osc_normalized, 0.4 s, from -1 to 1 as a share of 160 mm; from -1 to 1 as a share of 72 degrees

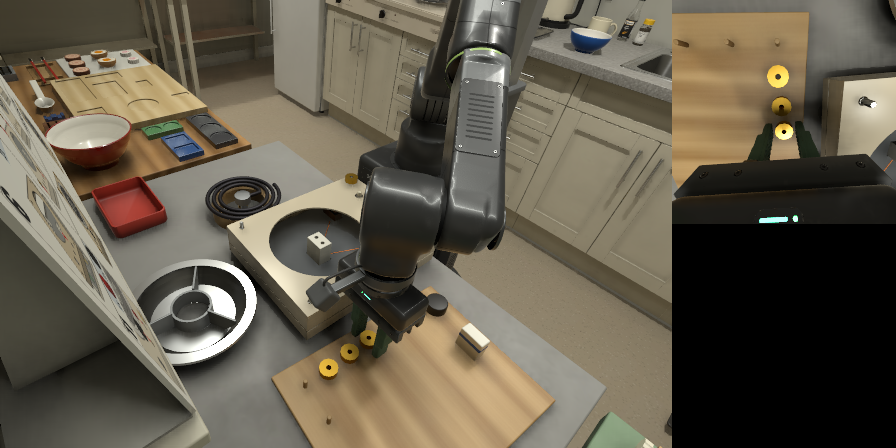R 579 324 881, 0 0 -100, -1 -100 0, 31. Base. Camera 841 507 1345, -53 -55 -65, -76 65 8

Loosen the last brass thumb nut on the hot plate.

[0.003, -0.001, 0.167, 0.000, 0.000, 0.000, 0.43, 0.000, 0.000, 0.000]
